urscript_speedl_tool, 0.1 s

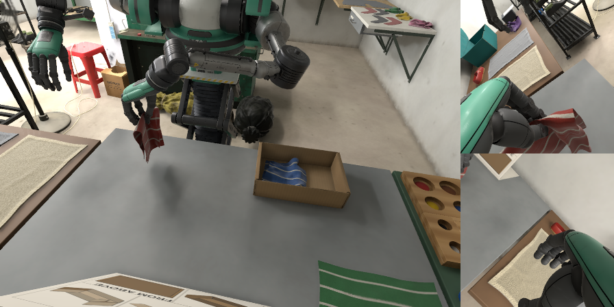R -476 345 707, 0 99 -10, 6 -10 -99, 60, tips 15 9 125, 21 85 125, 4 84 126, -13 85 122, -28 87 109. L -225 397 610, -7 100 1, 98 7 -17, 0, tips 14 -37 126, 22 -51 126, 4 -51 125, -12 -47 122, -27 -49 109. Base. Camera 1357, 3 65 76, 100 -5 0

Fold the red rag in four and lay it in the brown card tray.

speedl(in_tool([0.000, 0.000, 0.000, 0.00, 0.00, 0.00]), a=5) # right
rq_move(95) # right
set_thumb([0.000, 0.000, 0.000]) # right
set_index([0.000, 0.000, 0.000]) # right
set_middle([0.000, 0.000, 0.000]) # right
set_ring([0.000, 0.000, 0.000]) # right
set_little([0.000, 0.000, 0.000]) # right
speedl(in_tool([0.004, 0.070, -0.083, 0.15, -0.01, 0.00]), a=5) # left
rq_move(255) # left
set_thumb([0.000, 0.000, 0.000]) # left
set_index([0.000, 0.000, 0.000]) # left
set_middle([0.000, 0.000, 0.000]) # left
set_ring([0.000, 0.000, 0.000]) # left
set_little([0.000, 0.000, 0.000]) # left
set_base([0.000, 0.000, 0.00])
